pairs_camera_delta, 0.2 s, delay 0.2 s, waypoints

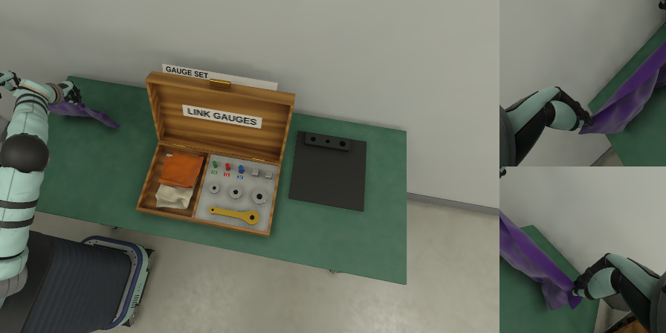R -612 -233 1030, 0 36 93, 18 -92 35, 0, tips 13 32 106, 18 41 105, 6 42 106. L -819 -271 1046, 0 36 93, -20 91 -35, 0, tips 9 -42 103, 17 -32 101, 2 -45 107. Base. Camera 1107, 0 -36 -93

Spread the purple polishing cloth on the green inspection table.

R: position x=+4 y=-4 z=-16 rotation rx=-0.1 ry=+0.3 rz=+0.8 grip=+1 thumb thumb_x=+3 thumb_y=+28 thumb_z=-13 index index_x=-3 index_y=-16 index_z=-8 middle middle_x=-1 middle_y=-10 middle_z=-5 | L: position x=+2 y=-6 z=-15 rotation rx=+0.0 ry=+0.0 rz=+0.0 thumb thumb_x=+6 thumb_y=-20 thumb_z=-11 index index_x=-1 index_y=+6 index_z=-3 middle middle_x=+2 middle_y=+11 middle_z=-6 | base forward=+0 left=+1 turn_left=+0.0
